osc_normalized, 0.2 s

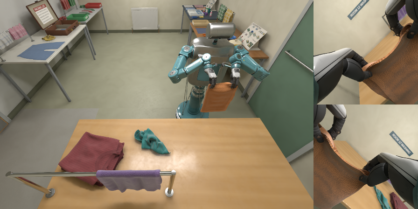R 482 -93 1092, 36 3 -93, 93 9 36, 3, tips 17 37 124, 22 54 125, 5 55 124. L 482 69 1092, 35 -4 -93, -93 10 -35, 3, tips 16 -36 124, 21 -54 125, 5 -55 124. Base. Camera 1347 -516 1793, -70 0 -72, 1 100 -1

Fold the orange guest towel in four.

[0.003, 0.003, -0.080, 0.007, -0.027, -0.004, 1.00, 0.000, 0.000, 0.000, 0.000, 0.000, 0.000, 0.000, 0.000, 0.000, 0.006, 0.001, -0.080, 0.000, -0.022, 0.000, 1.00, 0.000, 0.000, 0.000, 0.000, 0.000, 0.000, 0.000, 0.000, 0.000, 0.000, 0.000, 0.000]
